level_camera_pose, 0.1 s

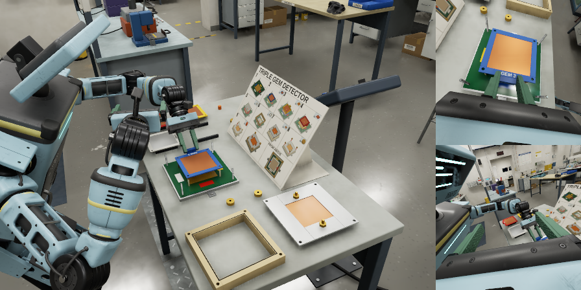R -229 413 841, -10 10 99, 100 1 10, 110. L -132 678 1035, 28 71 -65, -92 0 -40, 33. Base. Camera 749, -3 54 84, 100 5 0
R443603460490510599600501510110 L467670509528571435408500460033 B500500500

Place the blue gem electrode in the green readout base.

L467671509528571435408500460000
